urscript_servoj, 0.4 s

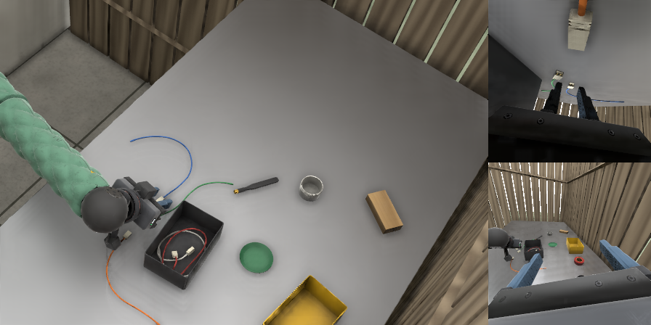R joints 23 -1 -5 86 80 -71 92, 863 19 244, 28 96 -7, 91 -24 33, 110. L joints 2 15 -8 102 -35 -102 85, 639 452 16, 7 75 -65, -100 9 0, 30. Torso joints 915. Camera 1108 -235 1405, -23 52 -82, 79 59 16
servoj([0.4039, -0.0199, -0.0922, 1.5082, 1.3885, -1.2382, 1.6127]) # right
rq_move(0) # right
servoj([0.0427, 0.2677, -0.1451, 1.7725, -0.6030, -1.7743, 1.4913]) # left
rq_move(186) # left
set_torso([0.915])

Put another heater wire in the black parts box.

servoj([0.0427, 0.2680, -0.1450, 1.7725, -0.6031, -1.7751, 1.4908]) # left
rq_move(255) # left
